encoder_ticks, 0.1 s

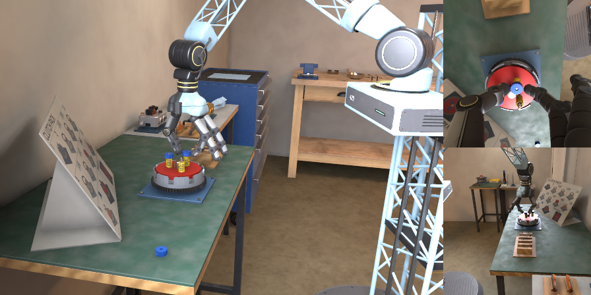R joints 39 54 52 111 120 -47 72, 679 -11 968, 0 0 -100, -90 43 -1, 28, tips 0 -27 175, 30 109 169, 0 24 178, -30 109 169. Torso joints 629. Base. Camera 664 1191 1353, -7 -95 -30, -100 6 3
2496,2664,2637,3306,3412,1508,2866,28,0,-27,175,30,109,169,0,24,178,-30,109,169,629,0,0,2048

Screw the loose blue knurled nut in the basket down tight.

2523,2693,2681,3306,3373,1470,2634,28,0,-27,175,30,122,159,0,25,178,-30,122,159,628,0,0,2048
